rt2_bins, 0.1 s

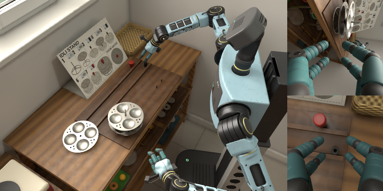R 495 -446 88, 45 -10 -89, -23 -97 0, 39, tips 19 -28 131, 19 28 131, -19 28 131, -19 -28 131. L 345 240 116, 49 -77 -41, 22 -34 91, 24, tips 18 20 131, 19 -20 131, -19 -20 131, -19 20 131. Base. Camera 304 780 1127, 11 -65 -75, -99 -16 0

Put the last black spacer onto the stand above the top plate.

0 129 128 123 127 127 127 164 128 128 128 128 128 128 128 128 128 128 128 128 128 128 128 128 128 128 200 128 128 128 128 128 128 128 128 128 128 128 128 128 128 128
